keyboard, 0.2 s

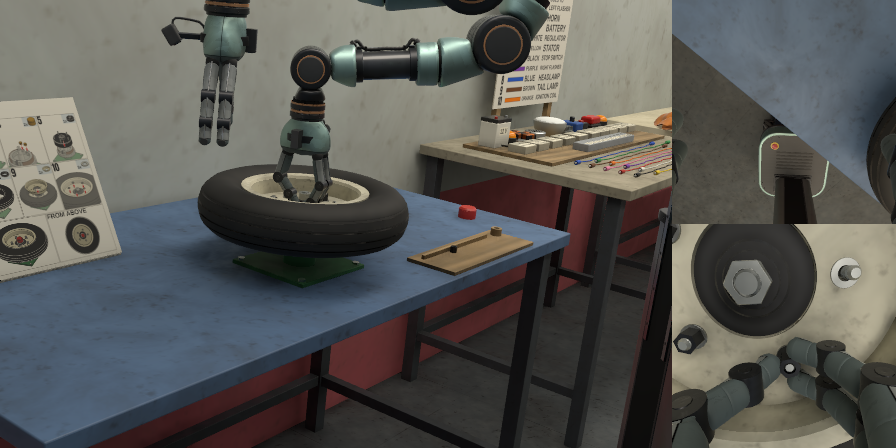R -27 390 1519, 1 100 0, 92 -1 -38, 3, tips 0 -10 144, 12 10 146, -12 9 145. L -139 213 1212, 0 100 0, -1 0 100, 126, tips 0 75 145, 12 -74 147, -12 -74 147. Base. Camera 528, 2 27 96, 100 -9 0

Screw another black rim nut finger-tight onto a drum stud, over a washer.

R> d1 w1 e24 x3
